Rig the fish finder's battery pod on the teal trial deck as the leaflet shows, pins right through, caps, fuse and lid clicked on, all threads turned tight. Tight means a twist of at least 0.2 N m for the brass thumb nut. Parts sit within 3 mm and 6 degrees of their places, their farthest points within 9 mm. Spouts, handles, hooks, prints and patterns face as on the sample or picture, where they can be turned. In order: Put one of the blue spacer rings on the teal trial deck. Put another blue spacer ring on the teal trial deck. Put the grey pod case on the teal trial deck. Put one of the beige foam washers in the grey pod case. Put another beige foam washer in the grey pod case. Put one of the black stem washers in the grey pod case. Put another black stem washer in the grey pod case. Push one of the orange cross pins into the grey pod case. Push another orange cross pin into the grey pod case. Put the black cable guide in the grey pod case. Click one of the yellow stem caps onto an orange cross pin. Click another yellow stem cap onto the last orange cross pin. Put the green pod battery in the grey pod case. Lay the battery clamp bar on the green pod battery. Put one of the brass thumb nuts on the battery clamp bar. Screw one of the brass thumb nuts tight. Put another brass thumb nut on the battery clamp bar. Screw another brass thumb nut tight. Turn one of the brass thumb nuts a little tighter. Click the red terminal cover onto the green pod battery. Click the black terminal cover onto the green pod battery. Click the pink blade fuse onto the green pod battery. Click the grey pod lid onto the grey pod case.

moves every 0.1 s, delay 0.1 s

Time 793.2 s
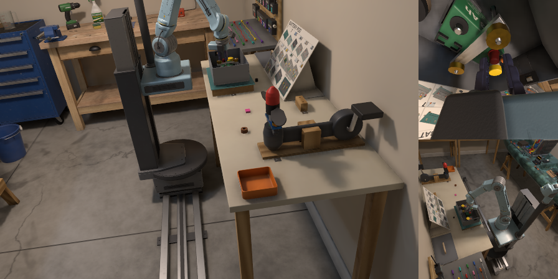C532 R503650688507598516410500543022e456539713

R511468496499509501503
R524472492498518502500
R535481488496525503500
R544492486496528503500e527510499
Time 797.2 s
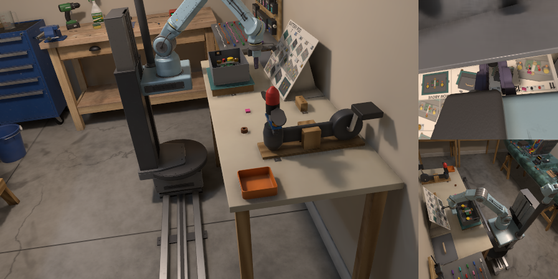C532 R542659675500600499490501600014e491561716

R489460500500477500500
R480467499500470500500
R473473499500468501500
R468481498500468501500
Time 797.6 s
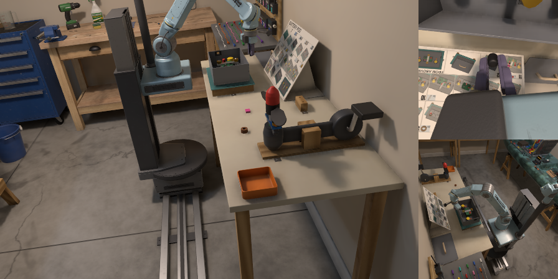C532 R536642675501600499455501589014e479551716

R464487498500467500500
R463492498500467500500
R462496499500467501500
R462502498500468501500
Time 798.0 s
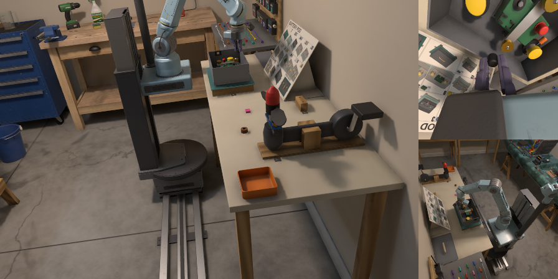C532 R520637674501600499417501556014e465543715

R464508498500468500500
R472517499500473500500
R481525499500480501500
R491525499500489501500
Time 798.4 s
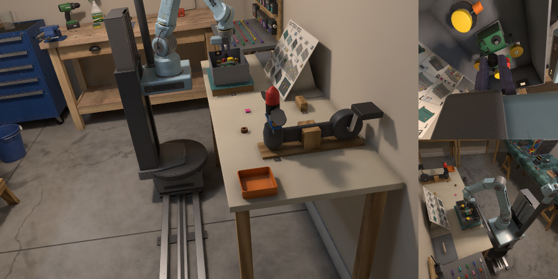C532 R506642674500600500401500516014e456539713

R497519500500496500500
R500510500
R500503500
hold
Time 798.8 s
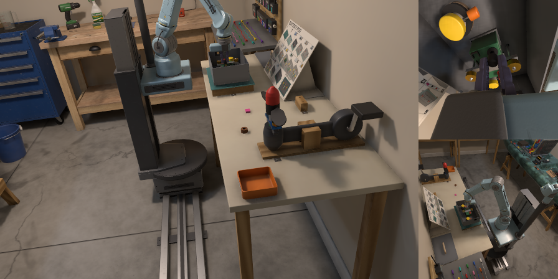C532 R504649674500600500400500509014e459541711

hold
R500502500
R500505500
R500506500
R500506501
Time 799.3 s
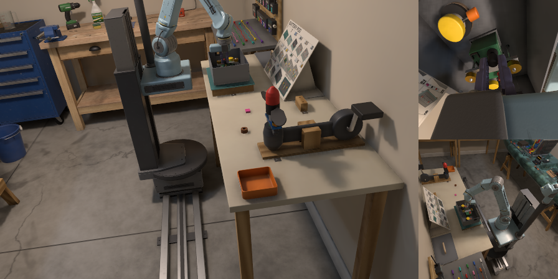C532 R504650674500600500400500509014e459541710

hold
hold
R500502501
R500498501
R500497501
